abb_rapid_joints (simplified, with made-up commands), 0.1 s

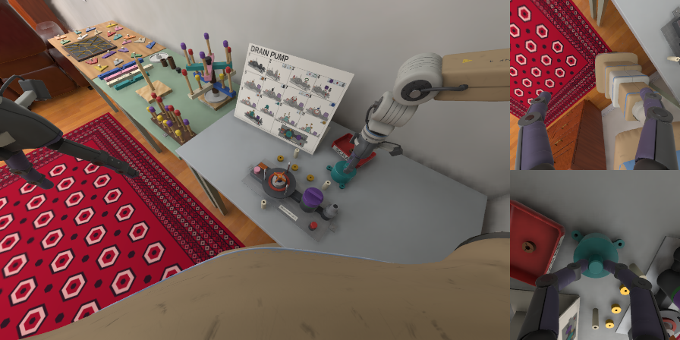R joints 105 52 -125 106 -67 2 2, 348 -402 68, 1 0 -100, -76 65 -1, 19, tips 0 -17 146, 0 18 147. L joints 151 40 -122 131 -67 41 -93, 265 242 307, 0 0 -100, 0 -100 0, 126, tips 0 75 146, 0 -74 147. Torso joints 569. Base. Camera 68 -42 567, 53 -6 -84, -15 -99 -2
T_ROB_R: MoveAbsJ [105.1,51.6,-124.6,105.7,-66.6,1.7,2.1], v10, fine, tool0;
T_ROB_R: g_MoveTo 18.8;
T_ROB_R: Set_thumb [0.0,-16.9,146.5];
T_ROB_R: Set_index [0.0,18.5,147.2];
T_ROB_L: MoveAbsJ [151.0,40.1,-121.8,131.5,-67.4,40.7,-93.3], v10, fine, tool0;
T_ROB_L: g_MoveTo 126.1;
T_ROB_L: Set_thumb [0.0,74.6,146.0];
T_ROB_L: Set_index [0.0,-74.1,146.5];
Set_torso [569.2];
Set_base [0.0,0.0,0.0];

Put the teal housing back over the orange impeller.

T_ROB_R: MoveAbsJ [105.4,51.6,-124.5,105.8,-66.9,1.9,2.2], v20, fine, tool0;
T_ROB_R: g_MoveTo 2.2;
T_ROB_R: Set_thumb [0.0,-5.9,141.5];
T_ROB_R: Set_index [0.0,0.5,140.1];
T_ROB_L: MoveAbsJ [151.1,40.2,-121.9,131.5,-67.4,40.6,-93.3], v10, fine, tool0;
Set_base [0.1,0.1,0.0];
